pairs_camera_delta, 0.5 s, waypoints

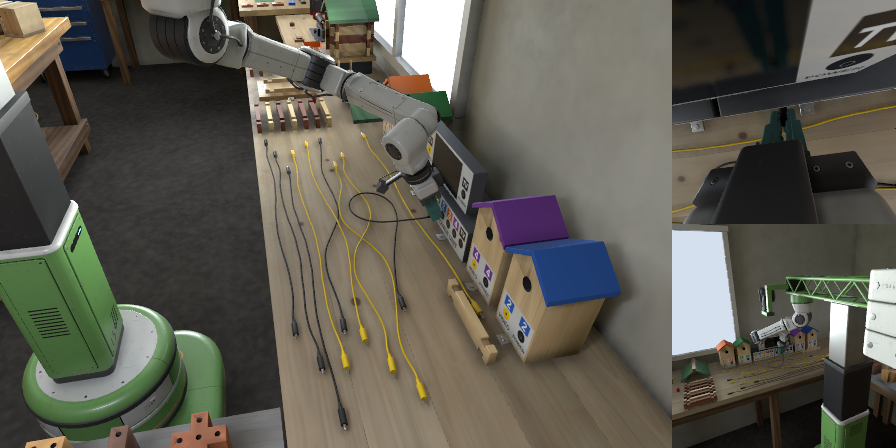R 242 -28 1146, 42 67 60, 19 58 -79, 11. Base. Camera 712, 0 -80 -60

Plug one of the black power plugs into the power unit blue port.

position x=-2 y=+0 z=-1 rotation rx=+0.1 ry=+0.1 rz=-0.1 grip=+15
